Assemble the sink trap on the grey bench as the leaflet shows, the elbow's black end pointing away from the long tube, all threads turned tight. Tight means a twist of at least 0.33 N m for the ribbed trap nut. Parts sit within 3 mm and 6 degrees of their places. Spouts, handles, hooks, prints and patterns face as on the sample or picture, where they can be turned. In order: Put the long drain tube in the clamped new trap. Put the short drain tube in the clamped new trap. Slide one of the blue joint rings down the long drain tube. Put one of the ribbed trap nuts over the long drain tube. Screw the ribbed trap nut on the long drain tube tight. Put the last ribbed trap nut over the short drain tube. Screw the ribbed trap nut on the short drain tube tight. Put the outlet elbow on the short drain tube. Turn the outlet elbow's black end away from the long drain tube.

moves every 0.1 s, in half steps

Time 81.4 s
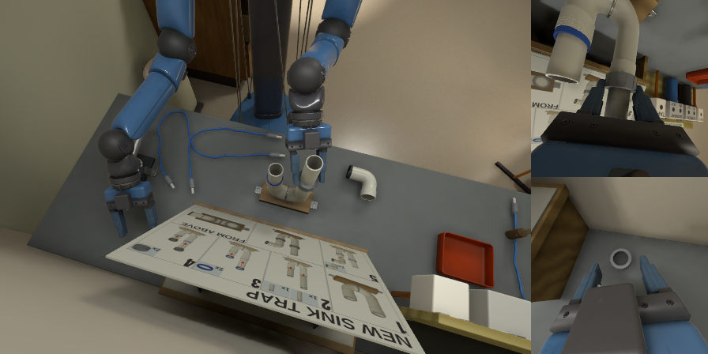C569 R416677278508564424401500489070e439638397 L524648302501565424600501502049e550643415

L494502502500580500500
L494502502500580500500
L495502504499580498500
L495502504500580500500
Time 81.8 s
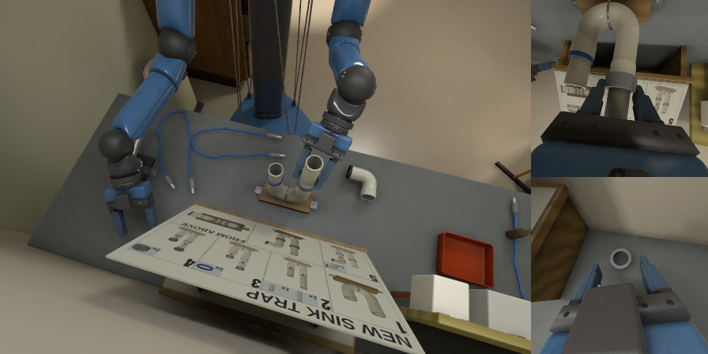C569 R416677278508564424401500489070e439638397 L523648302457564437583500444049e557642412

L496502506500580500500
L496502506500580500500
L496502508500580500500
L496502508500580500500
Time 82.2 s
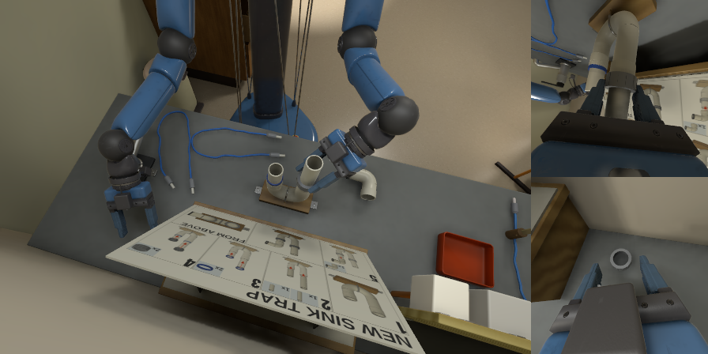C569 R416677278508564424401500489070e439638397 L522648303431564468543500410049e562634395

L498502507500578500500
L500502506500576500500
L500502506500560500500
L499502504500540500510
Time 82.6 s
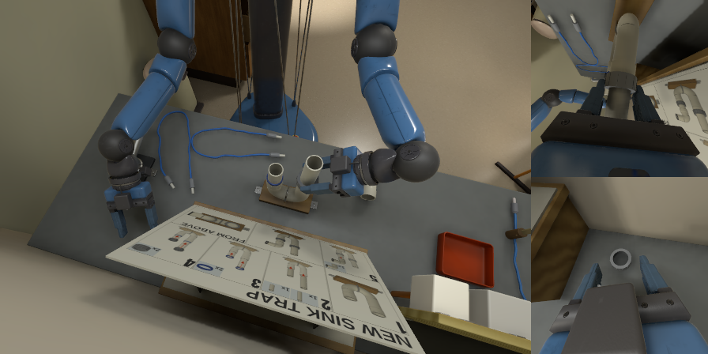C569 R416678278508564424401500489070e439638397 L522648305425564514482500402049e563618376

L499502504500522500500
hold
hold
hold
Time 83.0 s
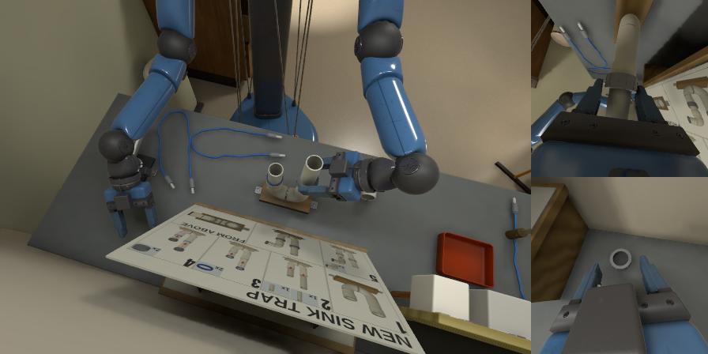C569 R416678278508564424401500489070e439638397 L522649305426564522472501404059e563614372

hold
hold
hold
L501500497500486500500
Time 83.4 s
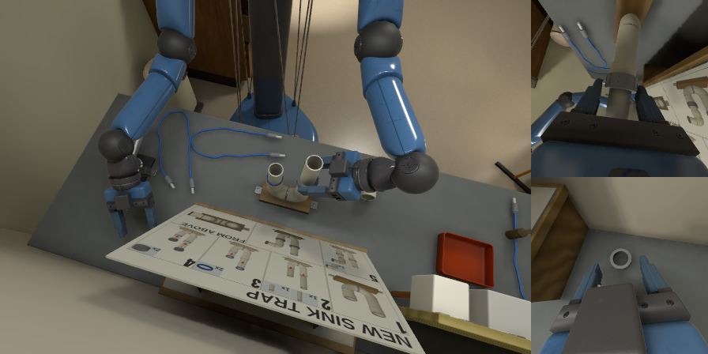C569 R416677278508564424401500489070e439638397 L522648305426564522472500404059e563614372

L501500497500470500500
L499500498500450500500
L499498496500432500500
L501498496500424500500
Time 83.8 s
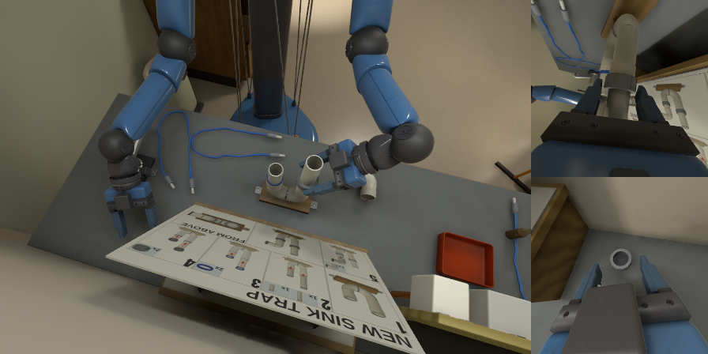C569 R416678277508564424401500489070e439638397 L522649304424564494508501400059e563627386

L501498496498422501500
L501500496498420501500
L503500495500420500500
L504498494500420500500
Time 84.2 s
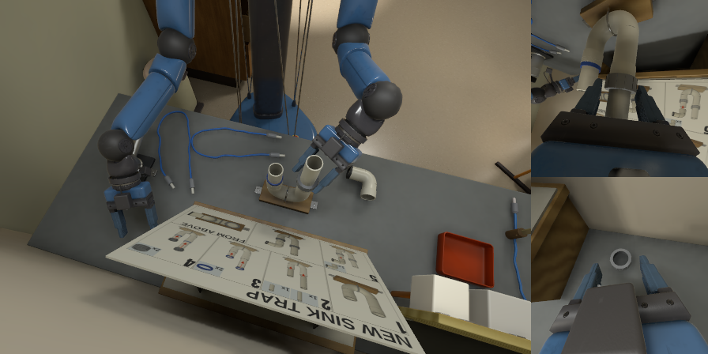C569 R416677278508564424401500489070e439638397 L522649303445565447569500428059e559640406

L504498494500420500500
L505500496501420502500
L506500498501420502500
L506500498500420500500
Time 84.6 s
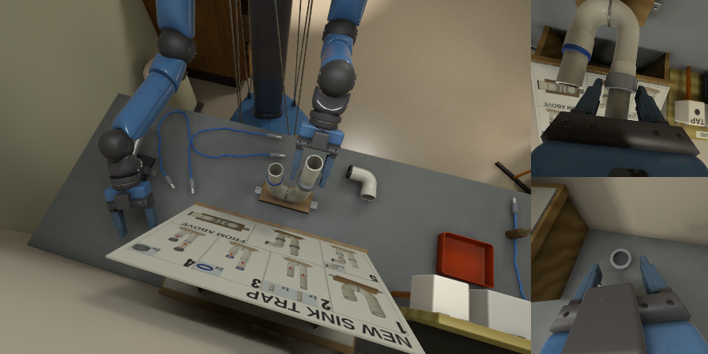C569 R416677278508564424401500489070e439638397 L523648302479565427596501473059e554643416

L508500499499420498500
L508500499499418498500
L508500499500418500500
L509498501500418500500
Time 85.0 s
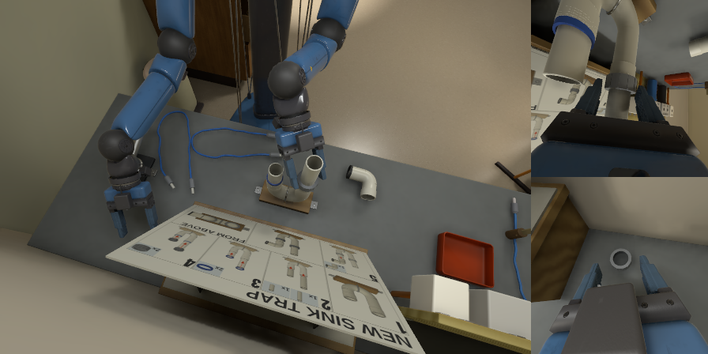C569 R416677278508564424401500489070e439638397 L525649302531565430592500540059e544640410

L508498504500418500500
L506498504500420500500
L504498505500422500500
L504498505500424500500
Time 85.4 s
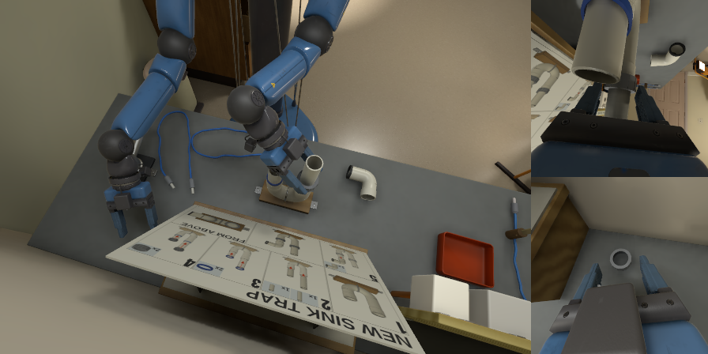C569 R416677278508564424401500489070e439638397 L526648303562564455558500581059e530628395

L504500505500430500484
L504500505501444502500
L502500506501460502500
L501500504500478500500
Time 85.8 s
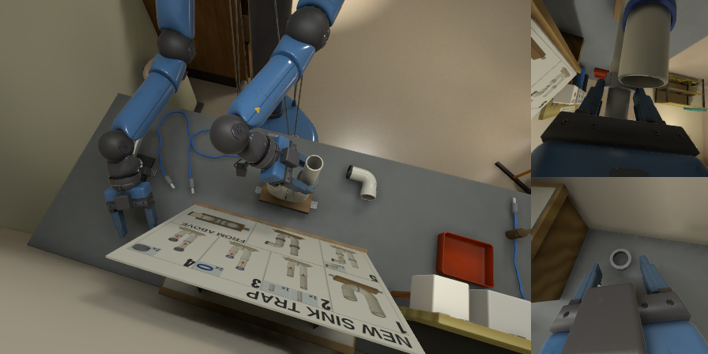C569 R416678277508564424401500489070e439638397 L526648304576564487517500599050e523611381

hold
L501502502501510502500
L500502500500526500500
L499502498500544500491
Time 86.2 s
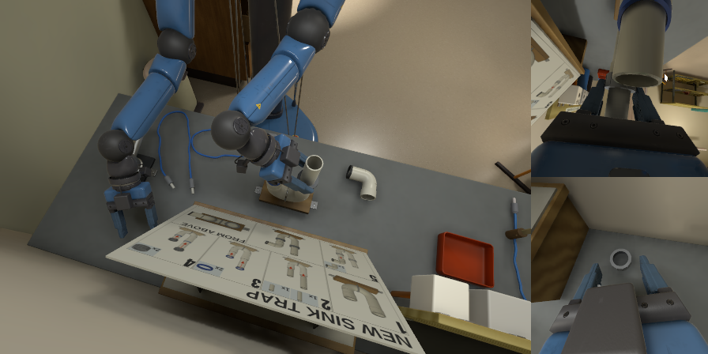C569 R416678277508564424401500489070e439638397 L526648304574564482524500597050e524614383

L499502496500562500500
L499502496500574500500
L497502497500580500500
L497502497500580500500
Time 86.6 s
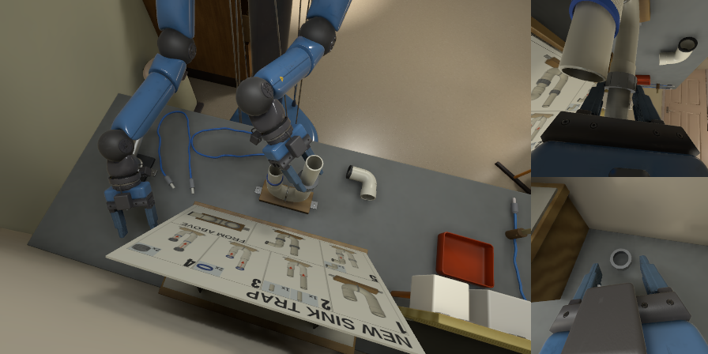C569 R416677278508564424401500489070e439638397 L525648302550564443575500566050e534632399

L495502497500580500500
L495502497500580500500
L496502499500580500500
L494502500500580500500
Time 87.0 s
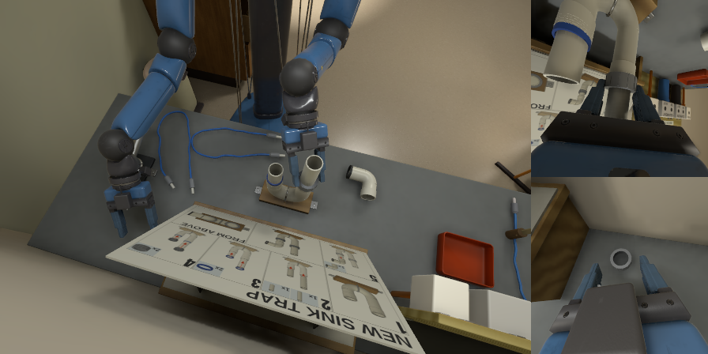C569 R416677278508564424401500489070e439638397 L524648302514565425598500519050e547642413

L494502502500580500500
L494502502500580500500
L494502502500580500500
L495502504500580500500
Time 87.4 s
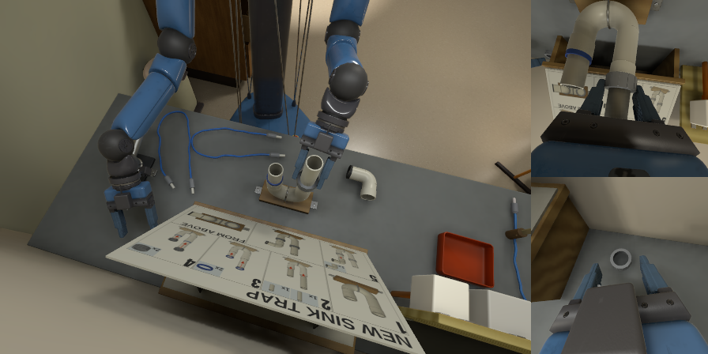C569 R416677278508564424401500489070e439638397 L523648302469565430591500459050e555643414

L495502504500580500500
L496502506500580500500
L496502506500580500500
L496502508500580500500
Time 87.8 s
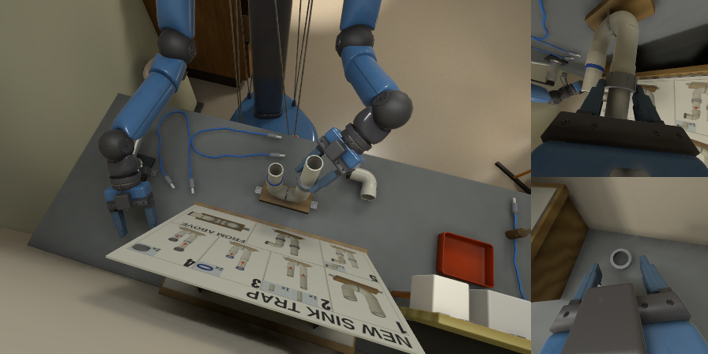C569 R416677278508564424401500489070e439638397 L522648303431564466544500410050e561638401

L496502508500580500500
L498502507500580500500
L498502507500576500500
L500502506500562500500
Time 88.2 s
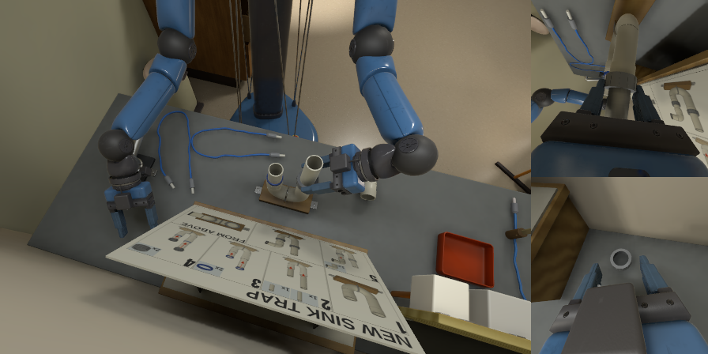C569 R416677278508564424401500489070e439638397 L522649304424564510487500401050e563622380

L499502504500544500510
L501502504500524500500
hold
hold
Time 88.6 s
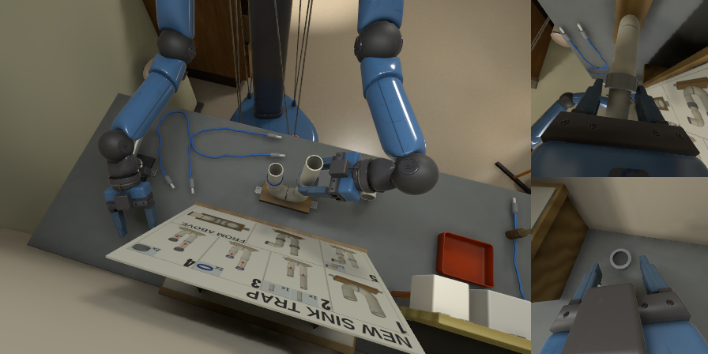C569 R416678278508564424401500489070e439638397 L522649305426564522471500404060e563614372

L500498500
hold
hold
L499500498500486500500
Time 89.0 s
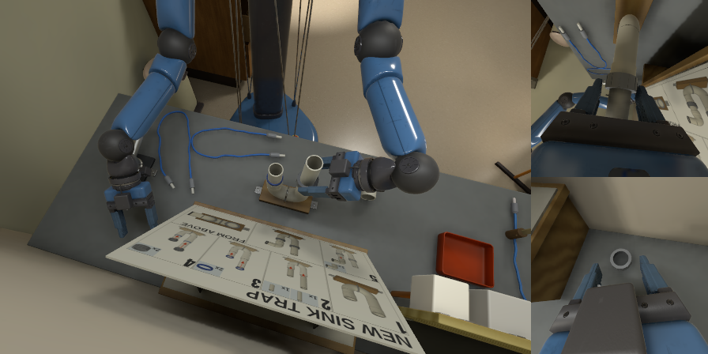C569 R416677278508564424401500489070e439638397 L522649305426564520473500404060e563614372

L499500496500470500500
L499500498500450500500
L501498497500432500500
L501500497500422500500
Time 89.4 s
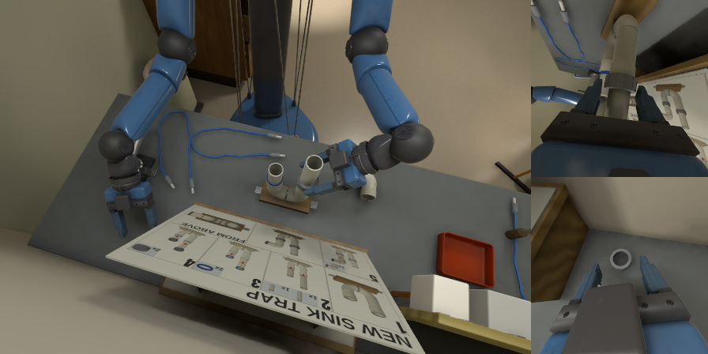C569 R416678277508564424401500489070e439638397 L522649304425565488516500401060e563628386

L501498496500420500500
L500498494500420500500
L502500493501420502500
L503500495501422502500
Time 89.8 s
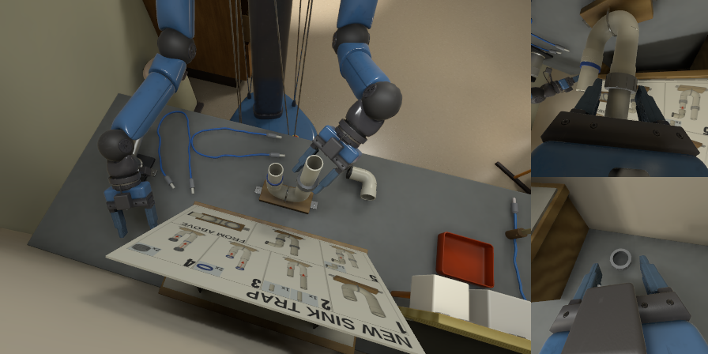C569 R416677278508564424401500489070e439638397 L522649303445565447570501428060e559640406

L505500496500422500500
L505500496500420500500
L506500498498418501500
L506500498500420500500
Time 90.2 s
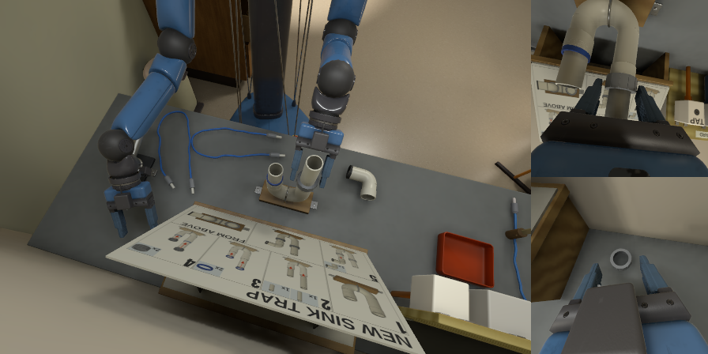C569 R416677278508564424401500489070e439638397 L523649302485564425598500480060e554644416

L508500499500420500500
L508498499500418500500
L508500499500418500500
L509498501499418498500
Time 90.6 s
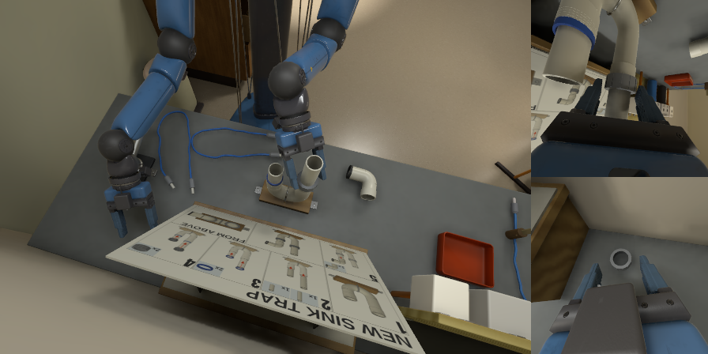C569 R416677278508564424401500489070e439638397 L525649302531565430591500540060e544640411

L508498504499420498500
L506498504500420500500
L504498505501420502500
L504498505501424502500
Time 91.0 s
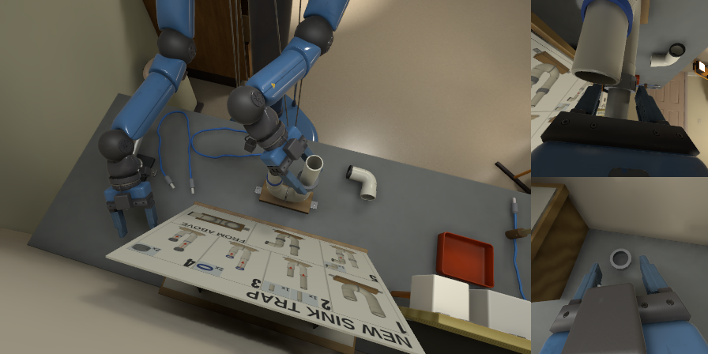C569 R416677278508564424401500489070e439638397 L526649303565564460552500585060e531628395

L504500505500430500483
L504500505500444500500
L502500506501460502500
L501500504501478502500
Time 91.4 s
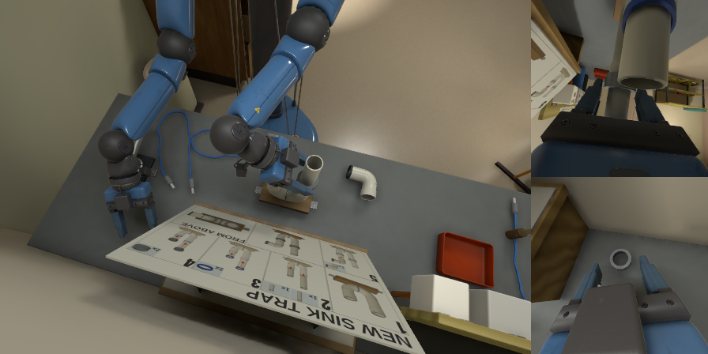C569 R416678277508564424401500489070e439638397 L526649304575564487516500599052e523612381

L501500502
L501502502500510500500
L500502500500526500500
L499502498500544500492
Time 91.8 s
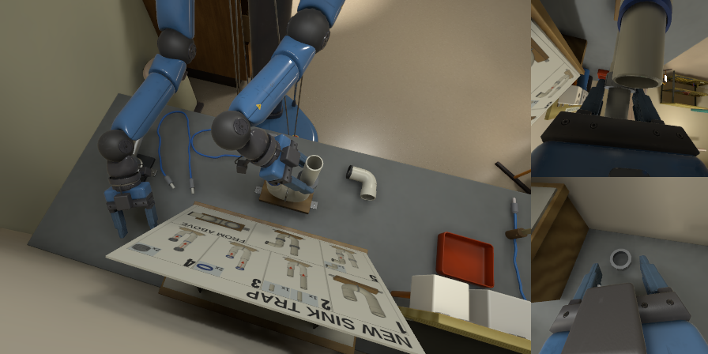C569 R416678277508564424401500489070e439638397 L526649303573564479528500596050e524614383

L499502496500560500500
L499502496500572500500
L497502497500578500500
L497502497500580500500
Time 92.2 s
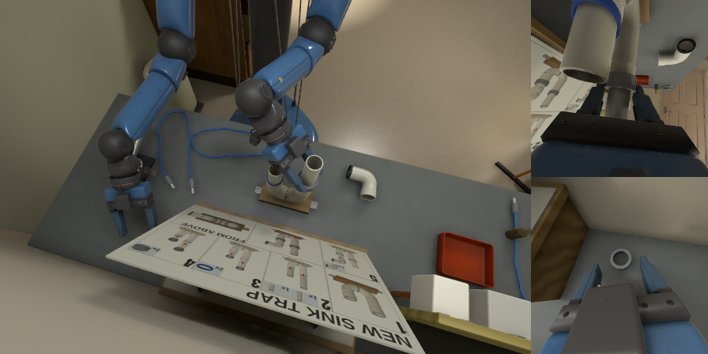C569 R416677278508564424401500489070e439638397 L525649302551565444574500567050e533632399

L497502497500580500500
L495502497500580500500
L496502499500582500500
L494502500500582500500
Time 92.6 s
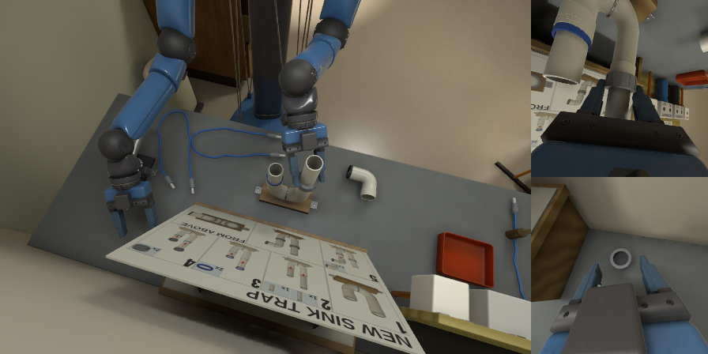C569 R416677278508564424401500489070e439638397 L524649302509565425599500512050e546641412

L494502502500580500500
L494502502498580501500
L494502502498580501500
L495502504500580500500
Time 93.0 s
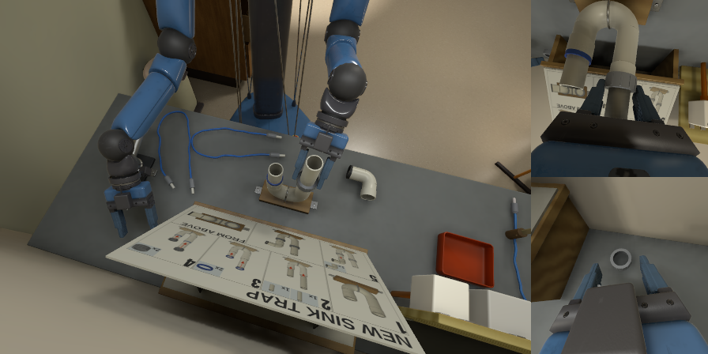C569 R416677278508564424401500489070e439638397 L523649302464565433588500453050e555643415

L495502504500580500500
L496502506500580500500
L496502506500580500500
L496502506500580500500
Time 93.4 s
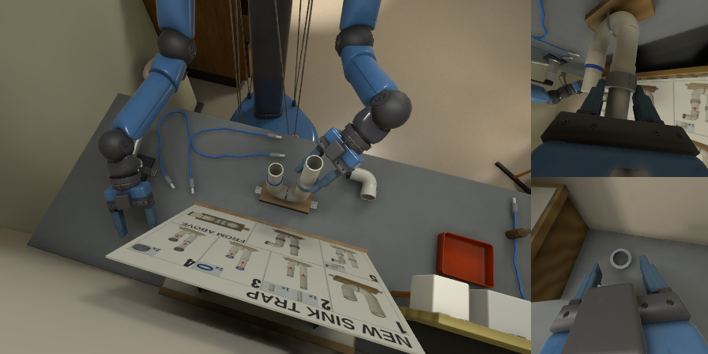C569 R416677278508564424401500489070e439638397 L522649303432564465546500411050e561638402

L498502507500580500500
L498502507500578500500
L498502507500576500500
L500502506500564500500
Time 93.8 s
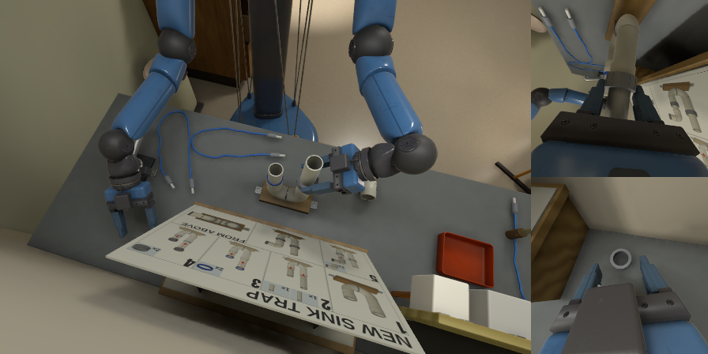C569 R416677278508564424401500489070e439638397 L522649304424564509489500401050e563623381

L500502506500546500510
L501502504500526500500
L501502502500510500500
hold
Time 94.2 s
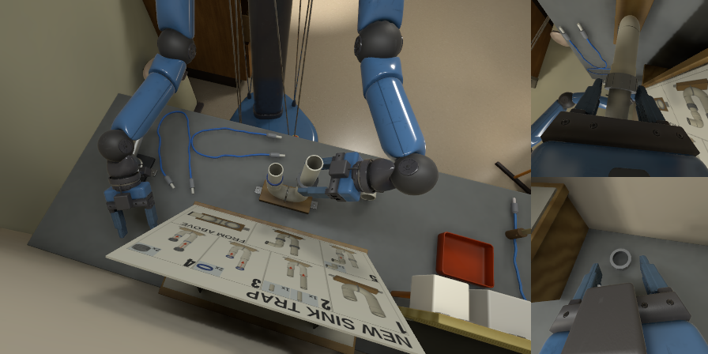C569 R416678278508564424401500489070e439638397 L522649305426564522472501404060e563614372

L500498500
hold
hold
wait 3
L498498501
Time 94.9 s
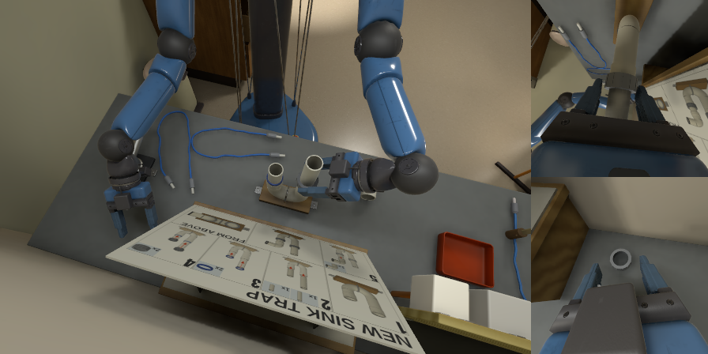C569 R416677278508564424401500489070e439638397 L522649305426564521472500404060e563614372

hold
hold
R500500500 L500500500499498498500
R500506494 L500500500499488498500
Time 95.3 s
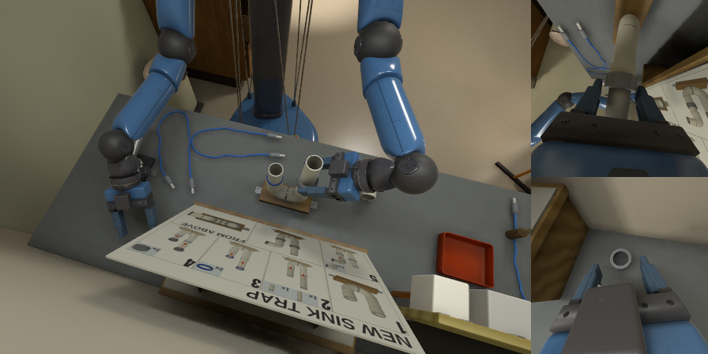C569 R416678278508564424401500489070e439638397 L521649305426564521473500404060e563614372

R500514487 L500500500500472500500
R501526479 L501500497500450500500
R502534474 L501500496500432500500
R501534472 L501500496501424502500
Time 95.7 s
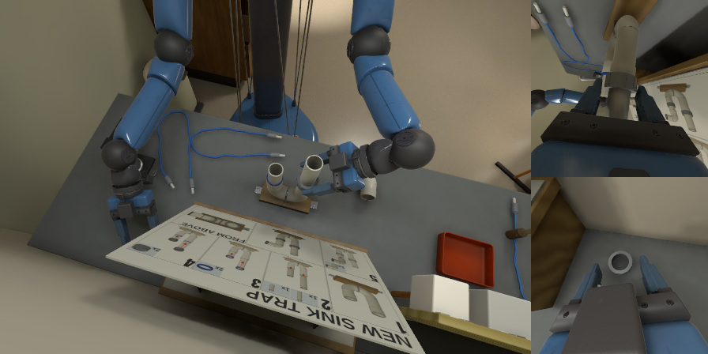C569 R416682274508564424401500489070e438635393 L522649304424565500501500400060e563627386

R502532474 L501498496499420503500
R502526480 L500498494498420501500
R502518487500500500473 L501498496500420500500
R500508494 L503498495500420500500
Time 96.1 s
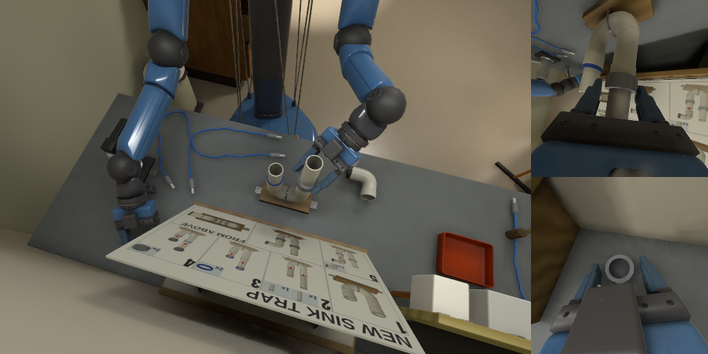C569 R417689268508564424401500489070e436630386 L522649303441565451564500423060e559640406

L505500496500420500500
R500500500 L505500496500422500500
L506500498500420500500
L508500498500420500500
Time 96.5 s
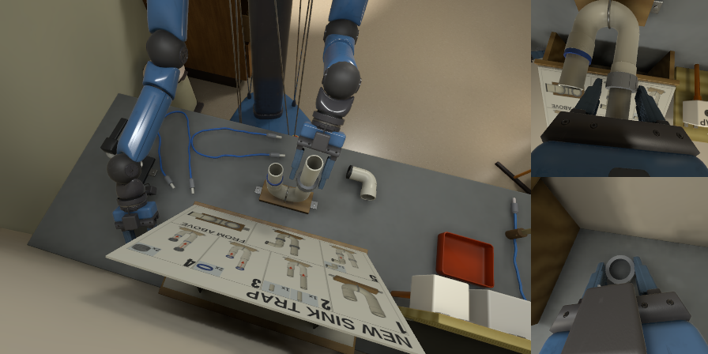C569 R417689268508564424401500489050e436630386 L523649302479565427596500473060e553643416

L508500499500420500500
R500500500500500500492 L508500499500418500500
L508500499500418500500
L509498501500418500500
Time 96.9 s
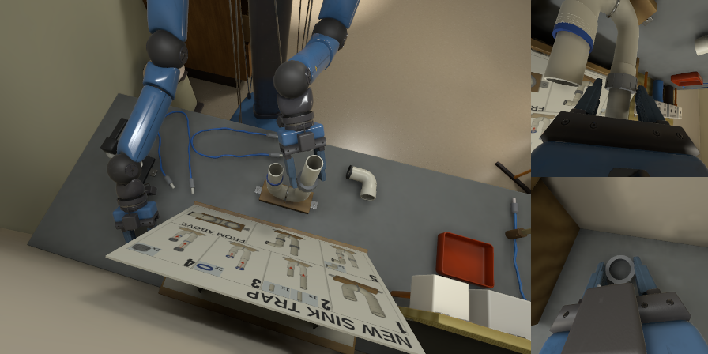C569 R417689268508564424401500489049e436630386 L524649302525565428594500533060e544640410

L508498504500418500500
L506498504500420500500
L504498505500422500500
L504498505500424500500
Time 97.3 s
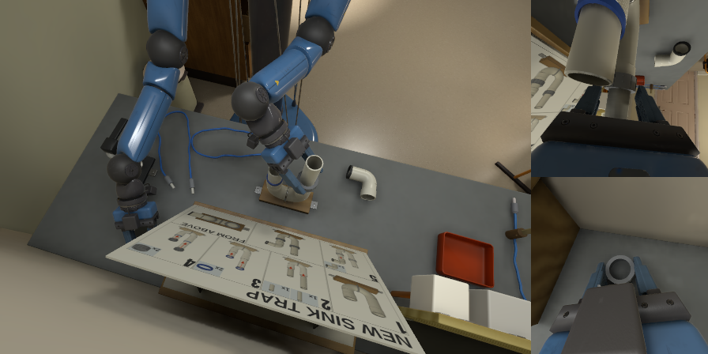C569 R417689268508564424401500489049e436630386 L525649303562565456558500581060e530628395

L502500506500430500483
L502500506500444500500
L502500506500460500500
L503500503501478502500
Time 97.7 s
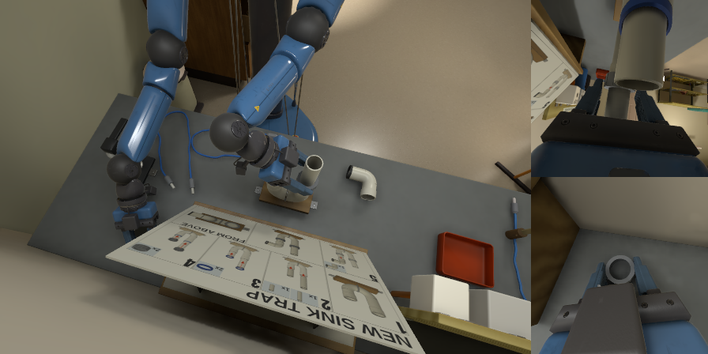C569 R417689268508564424401500489049e436630386 L526649304576564486518500598051e523611381

hold
L503502501500510500500
L502502499500526500500
L501502497501544502492
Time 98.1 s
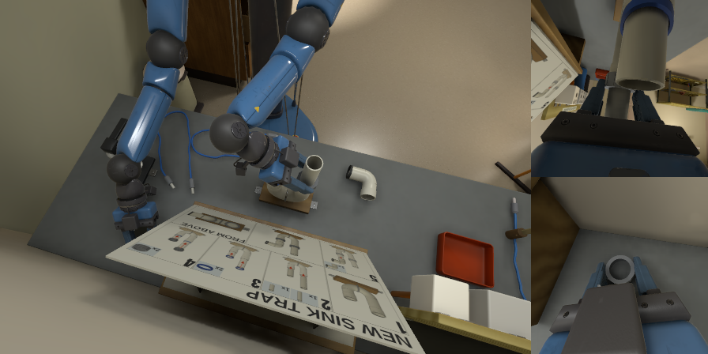C569 R417689268508564424401500489049e436630386 L526649304574564482524500597049e524614383

L501502496500560500500
L499502496500572500500
L499502496500578500500
L499502496500580500500
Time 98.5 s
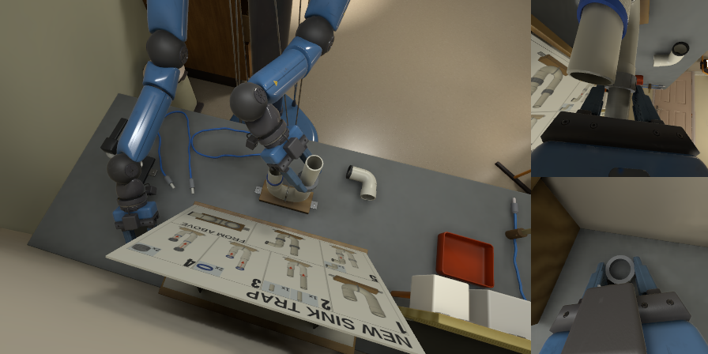C569 R417689268508564424401500489049e436630386 L525649303556564448568500573049e533632399

L497502497500580500500
L497502497500580500500
L495502497500580500500
L495502497500580500500
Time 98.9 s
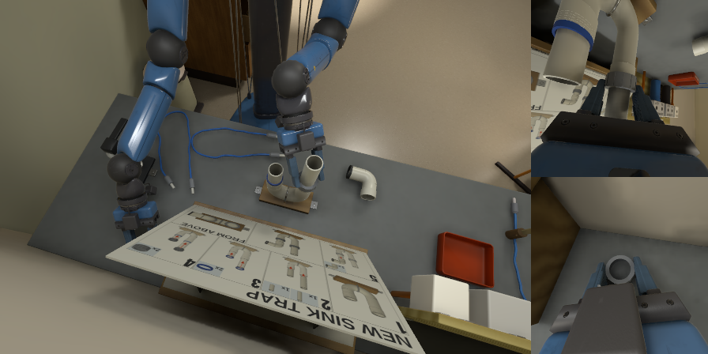C569 R417689268508564424401500489049e436630386 L524649302516564425598500521049e546642413

L493502498500580500500
R499500498 L494502500500580500500
L494502500500580500500
L492502502500580500500
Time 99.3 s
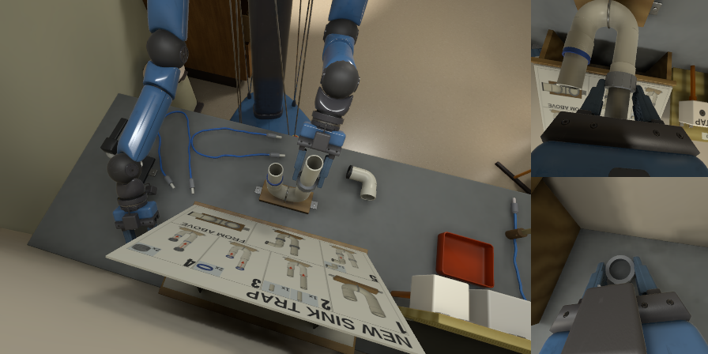C569 R417689268508564424401500489049e436630386 L523649302470565430592500462049e555643415

L492502502500580500500
L492502502500580500500
L493502504500580500500
L493502504500580500500
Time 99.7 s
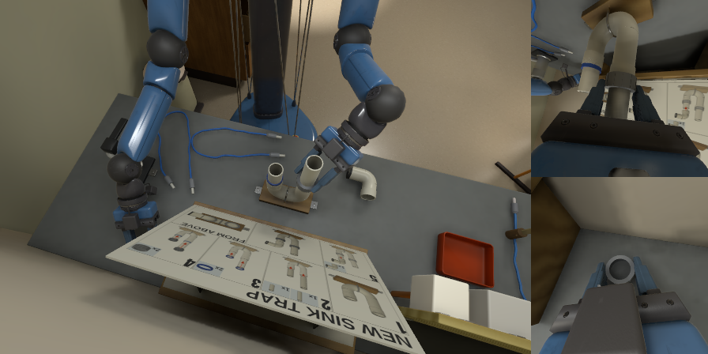C569 R417689268508564424401500489049e436630386 L522649303436565459554500416049e560638402

L494502506500580500500
L494502506500574500500
L496502506500566500500
L496502506500554500500
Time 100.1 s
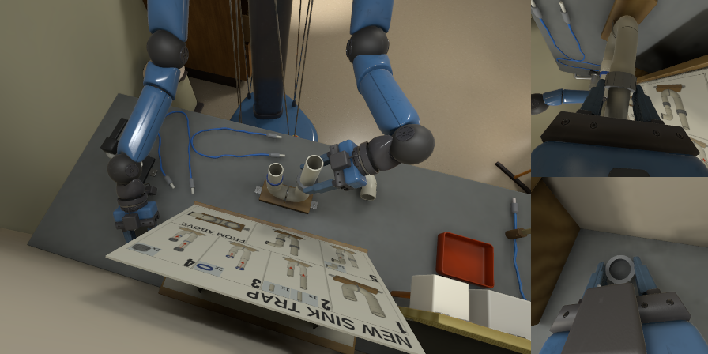C569 R417689268508564424401500489049e436630386 L522649304424565499501500400049e563625383

L496502506500540500500
L496502506501532502500
L496502506501526502500
L496500506501518502500
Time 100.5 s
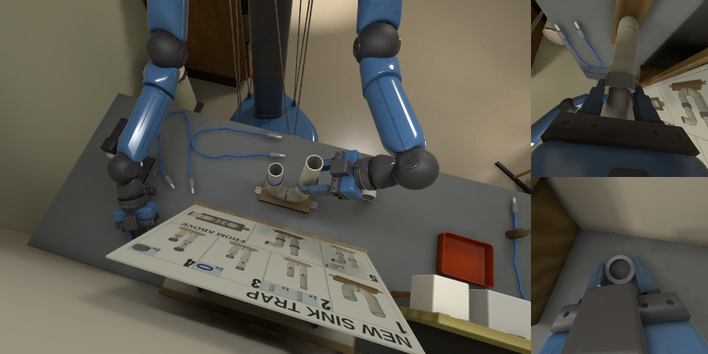C569 R417689268508564424401500489049e436630386 L522649305426564519476500403049e563615373

hold
hold
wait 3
R499498503
hold
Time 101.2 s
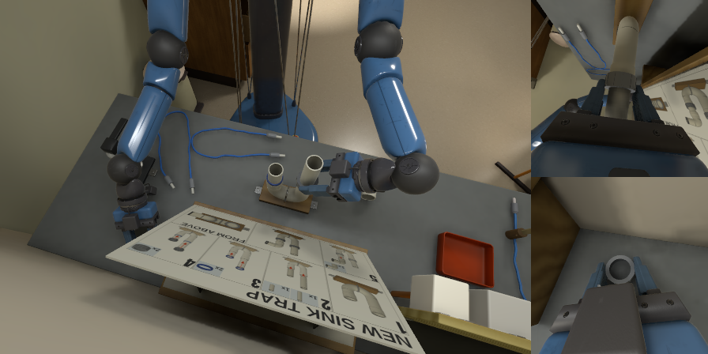C569 R417689268508564424401500489049e436630386 L522649305427565521473500404049e563614372

hold
L495500504501502502510
hold
hold
hold
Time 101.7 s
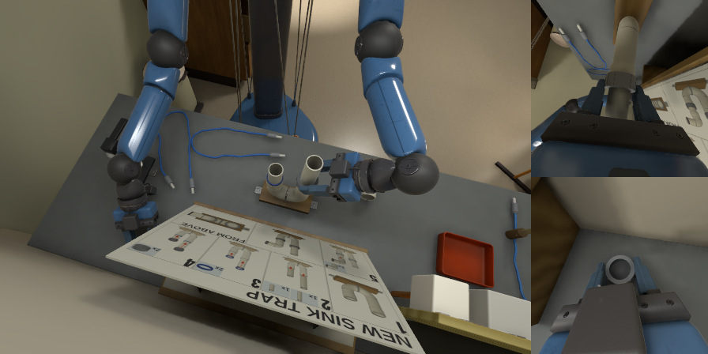C569 R417689268508564424401500489049e436630386 L522649305427564522472500404049e563613372

hold
hold
hold
L502500499500490500500
